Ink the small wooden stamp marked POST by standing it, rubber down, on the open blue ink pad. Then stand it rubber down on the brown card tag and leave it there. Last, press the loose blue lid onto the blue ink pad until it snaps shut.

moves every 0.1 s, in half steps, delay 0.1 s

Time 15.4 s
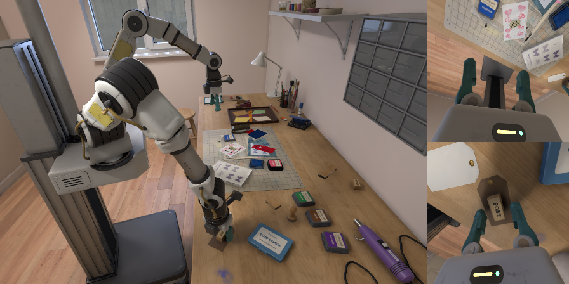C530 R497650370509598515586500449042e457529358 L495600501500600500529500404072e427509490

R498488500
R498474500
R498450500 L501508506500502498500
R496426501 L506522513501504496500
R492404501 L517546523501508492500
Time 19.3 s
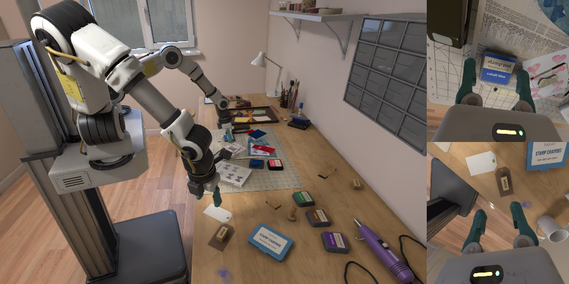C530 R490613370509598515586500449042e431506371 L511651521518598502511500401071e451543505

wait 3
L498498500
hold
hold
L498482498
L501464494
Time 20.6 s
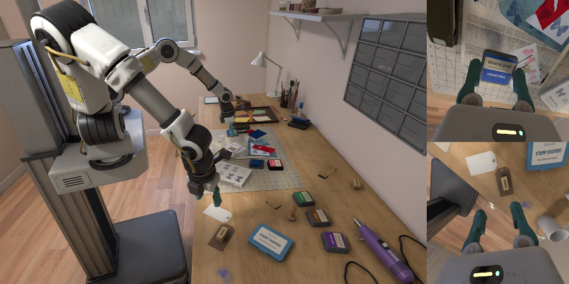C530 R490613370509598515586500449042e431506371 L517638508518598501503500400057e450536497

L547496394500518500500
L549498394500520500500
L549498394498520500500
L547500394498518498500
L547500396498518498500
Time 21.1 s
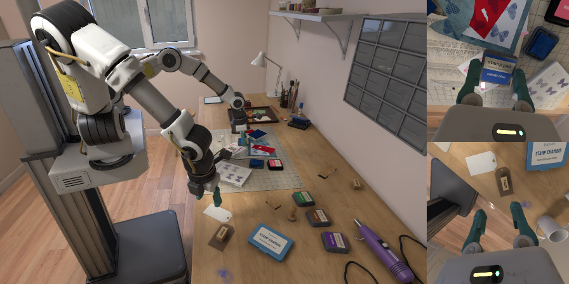C530 R490613369509598515586500449042e431506371 L530638482517599498488500401057e455544486

L544504400500520498500
L541512409500518500500
L528522438500514498500
L516526466
L504518488
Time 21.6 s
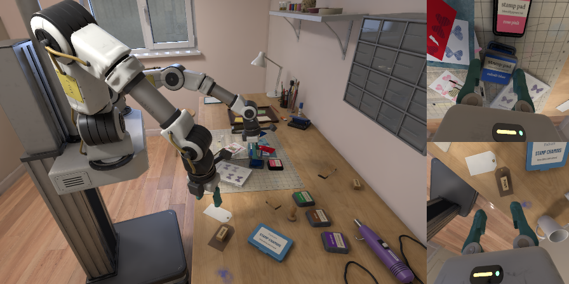C530 R490613369509598515586500449042e431506371 L538642464517598496475501403057e458558477

L500508498
hold
L498498502
hold
L498500502
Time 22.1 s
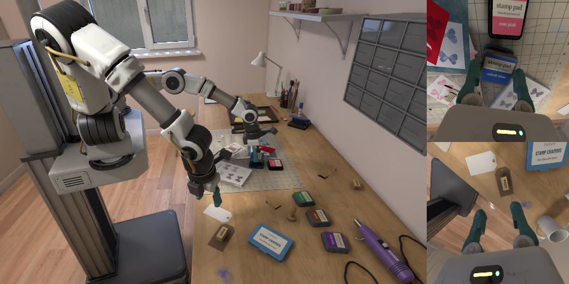C530 R490613369509598515586500449042e431506371 L538643463518598496476500403057e458560476

L498506502
L498510502
L500510502498500500500
L500510502
L498510502
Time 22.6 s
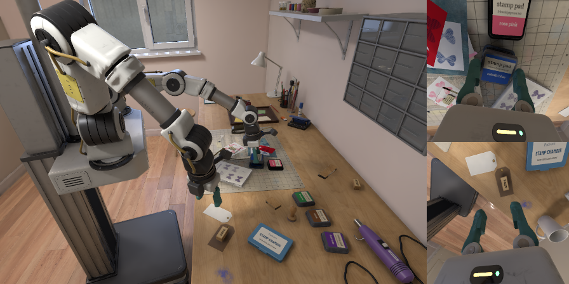C530 R490613369509598515586500449042e431506371 L539646463517598495476500403057e459562477

L498510502
L498510502
L498510502
L498510500
L498510500
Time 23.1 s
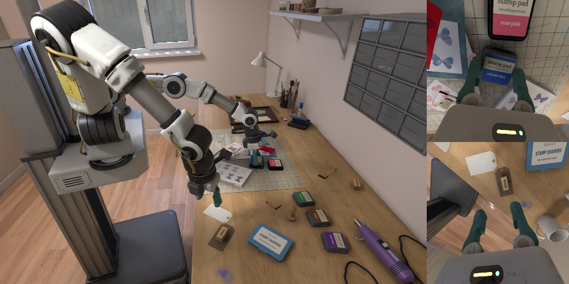C530 R490613370509598515586500449042e431506371 L539649464517598495476500403057e459565477

L498510502
L498510502
L498510502
L498510500
L496514501
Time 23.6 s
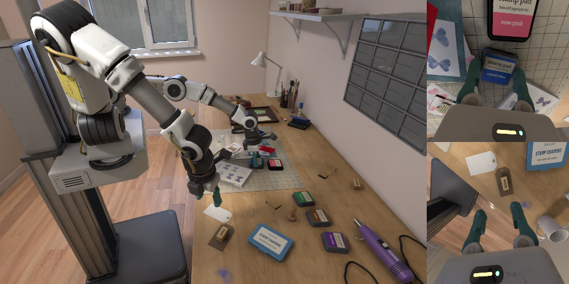C530 R490613369509598515586500449042e431506371 L539651464518598495476500403057e459567476

L496518501
L496524501
L496524501
L496524501
L496528501
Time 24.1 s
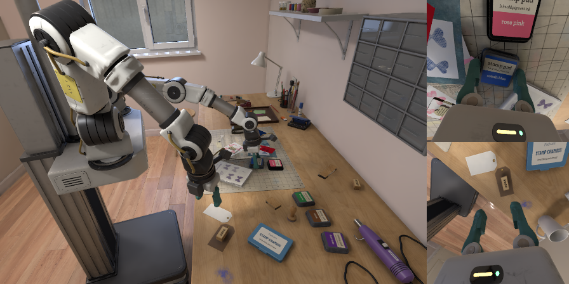C530 R489613369509598515586500449042e431506371 L539652463518598495476500403058e459570476

L496530501
L496530501
L494532501
R502500502 L494534501
hold
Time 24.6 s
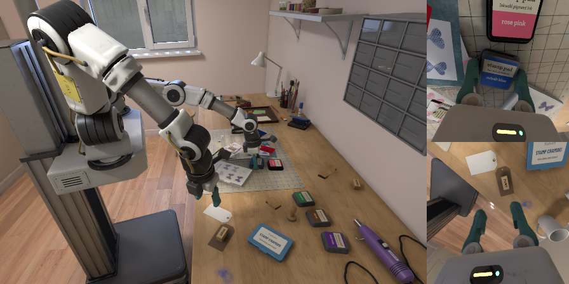C530 R489613369509598515586500449042e431506370 L539653463519598495476500403063e458572476

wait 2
L496516501
L496502501500500500510
L496498501
L496498501498500500500
hold
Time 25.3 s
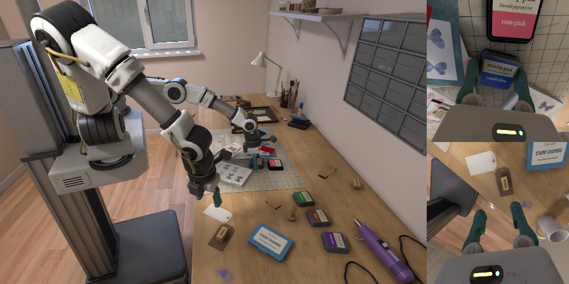C530 R490613369509598515586500449042e431506371 L539653463518598495476500403063e459569476

hold
hold
L498496502
L498488502
L498480502
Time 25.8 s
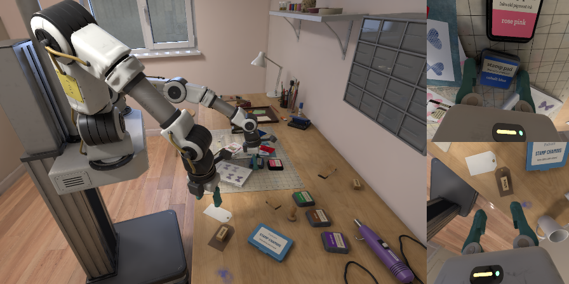C530 R490613369509598515586500449042e431506371 L539653463518598495476499403072e459568477

L498474502
L496472501502500502460
L496470501502500502460
L496474501502500502460
L498482502500500502500
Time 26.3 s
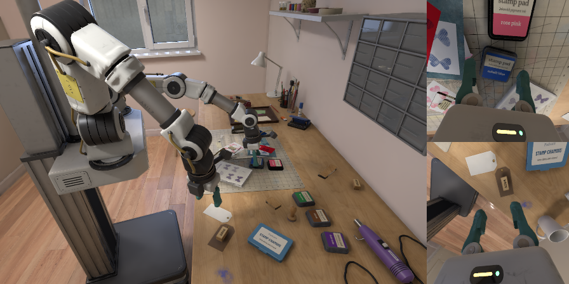C530 R490613370509598515586500449042e431506371 L539647464517598495476500403068e459563477

L498492502500500502460
L498498500500500500466
hold
hold
hold
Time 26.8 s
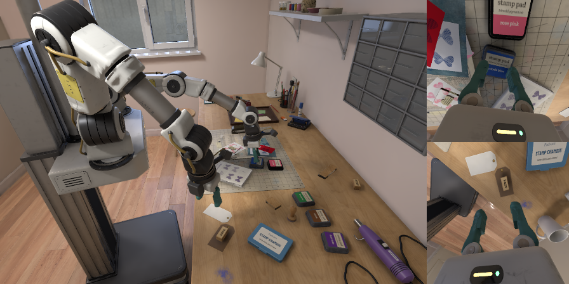C530 R490613370509598515586500449042e431506371 L538646463517599496476500403029e459563476

hold
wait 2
L498500502
L498504502
L498508502
L498510502
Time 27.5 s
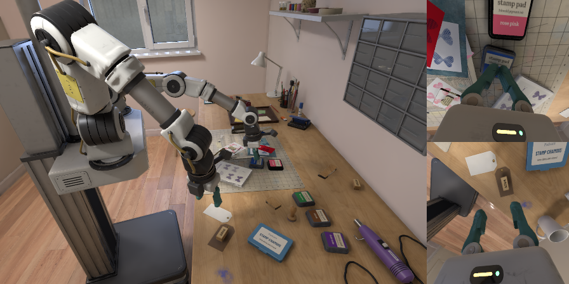C530 R490613370509598515586500449042e431506371 L539647464517599496476500403000e459564477

L498510502
L498510502
L498510502
L498510500
L498510500
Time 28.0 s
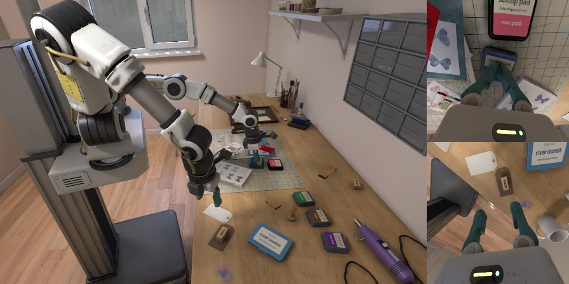C530 R490613370509598515586500449042e431506371 L539649464517598496476500403000e459566476

L496514501
L496518501
L496524501
L496528501
L496532501
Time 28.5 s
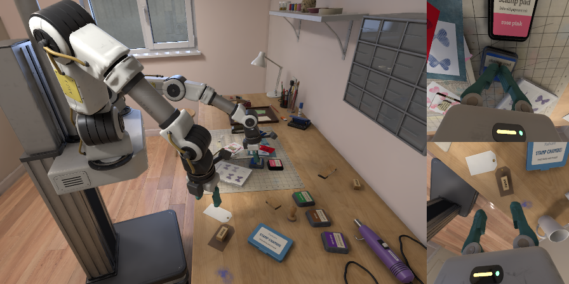C530 R489613369509598515586500449042e431506370 L539649464517598496476500403000e459568476

L496536501
L498538502
L496542501
L496548501
L496550501
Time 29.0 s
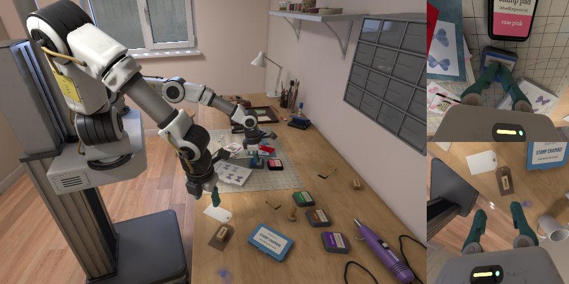C530 R489613369509598515586500449042e431506370 L539650464518598496476500403000e459569476

L504504503500500502500
hold
hold
hold
L496506501
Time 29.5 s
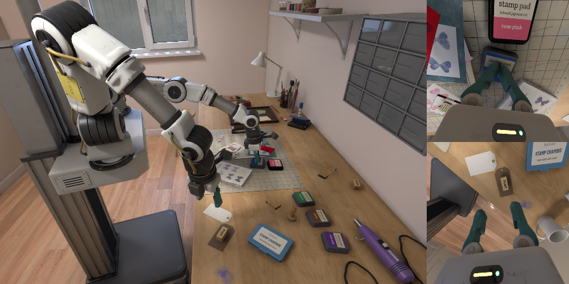C530 R490613369509598515586500449042e431506371 L540650464517598496476500403000e459569476

hold
L496498501500500500500
L496482501
L492454501500500500540
L484422501500500500540
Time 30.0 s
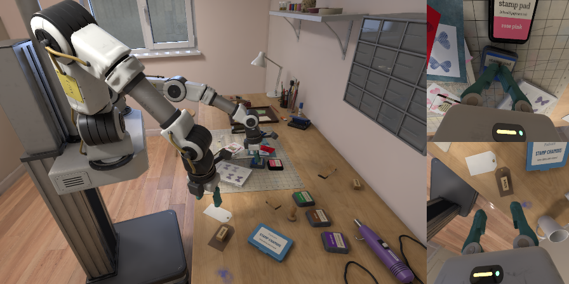C530 R490613370509598515586500449042e431506371 L540648464517598496476500403000e459564477

L471404503500500500540
L456400507500500500540
L450410508500500500540
L452432507500500502540
L463458504500500502532
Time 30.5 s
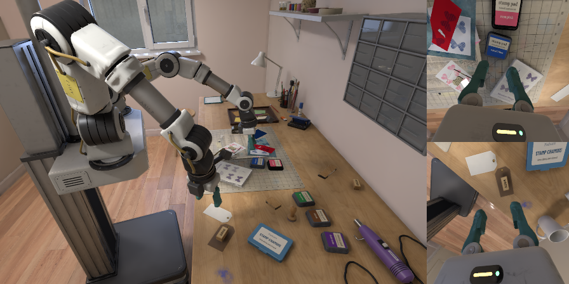C530 R490613370509598515586500449042e431506371 L532627465518598496476500403040e452538478

hold
L491494503
hold
hold
hold
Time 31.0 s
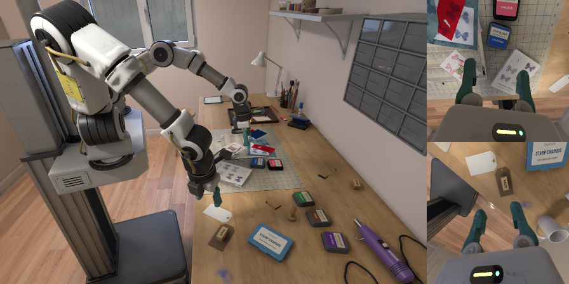C530 R490613370509598515586500449042e431506371 L528624465517598496476500403072e451535479

hold
hold
hold
hold
hold
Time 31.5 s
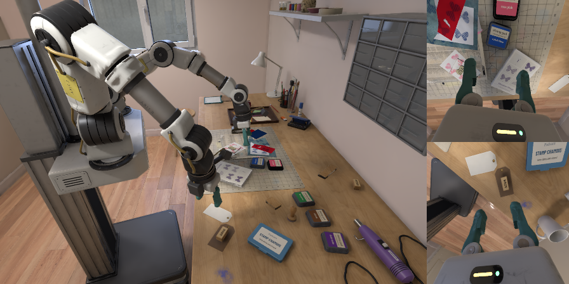C530 R490613370509598515586500449042e431506371 L528624465517598496476500403072e451535479

done
